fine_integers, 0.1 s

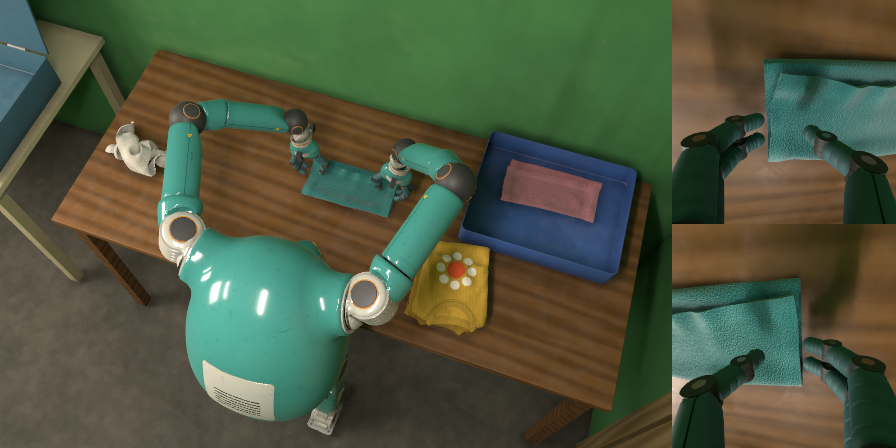R 518 -138 53, 0 16 -99, 0 -99 -16, 40, tips 0 -29 145, 12 28 147, -12 28 146. L 515 106 51, 0 -16 -99, 0 -99 16, 40, tips 0 29 146, 12 -28 146, -12 -28 146. Base. Camera -446 -384 1775, 42 19 -89, 34 -94 -3
51836,-13841,5338,-29848,-60,-12,3971,0,-2898,14541,1152,2777,14661,-1151,2789,14631,51546,10588,5110,29849,25,-35,3995,0,2890,14551,1152,-2821,14626,-1152,-2809,14640,0,0,0

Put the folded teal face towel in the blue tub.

51756,-13489,3238,-29841,-61,-37,3995,0,-2854,14535,1151,2739,14655,-1152,2750,14624,51325,10565,3011,29844,43,-20,3993,0,2850,14548,1151,-2832,14620,-1152,-2748,14632,0,16,0
